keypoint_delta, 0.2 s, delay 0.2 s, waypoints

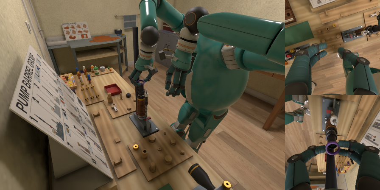R -13 356 657, -17 97 15, -78 -4 -63, 27, tips 0 -23 129, 12 21 130, -12 21 130. L 97 285 483, -25 97 -4, -15 0 99, 28, tips 0 23 146, 12 -22 146, -12 -23 146. Base. Camera 617, -1 54 84, 100 1 0

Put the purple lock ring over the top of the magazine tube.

R500507501489498490511500508t500506497i500495498m500495498 L500500500499500504501500496t500500500i500501500m500500500 B500500500
